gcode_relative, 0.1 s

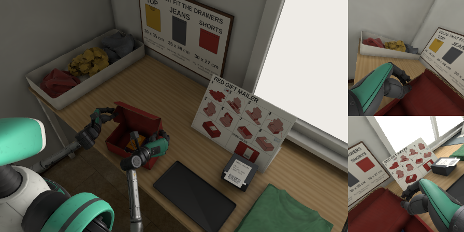R 544 -112 955, 76 49 -42, 54 -84 -1, 0, tips 16 40 124, 24 54 125, 6 53 124, -9 41 58, -21 40 53. L 542 123 957, 84 -33 -44, -38 -92 -4, 0, tips 16 -40 124, 25 -54 127, 7 -52 124, -10 -41 57, -21 -41 52. Base. Camera -21 -493 1854, 57 31 -76, 49 -87 1

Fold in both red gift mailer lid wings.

T1 G91 G1 X-0.7 Y6.9 Z-0.4 A-1.3 B0.0 C-3.3 S0.3
T1 M100 (middle) 0.0 1.2 0.4
T1 M100 (ring) -0.5 0.8 -1.0
T1 M100 (little) -0.3 0.8 -1.0
T2 G91 G1 X0.0 Y-2.3 Z-0.1 A0.5 B-0.2 C1.0 S0.0
